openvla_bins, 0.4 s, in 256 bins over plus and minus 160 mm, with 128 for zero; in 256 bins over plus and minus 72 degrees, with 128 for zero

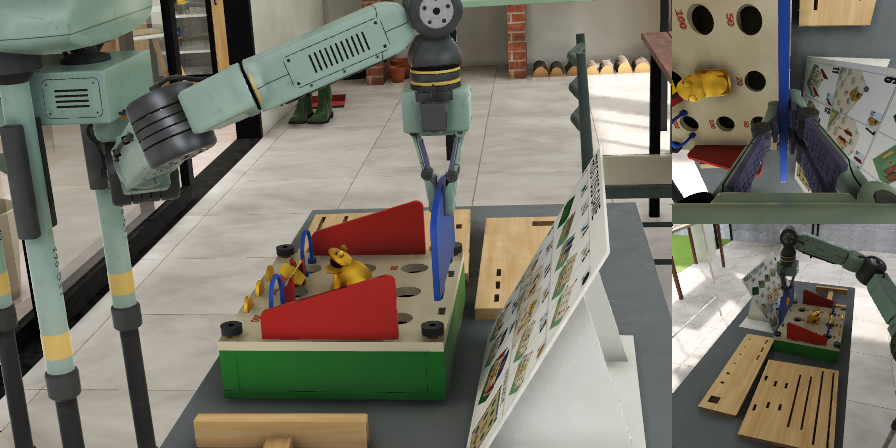R 137 -33 1458, 8 96 29, 98 -2 -19, 7. Base. Camera 611, -7 -95 -29

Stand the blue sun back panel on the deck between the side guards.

129 134 130 128 128 128 0 128 128 128
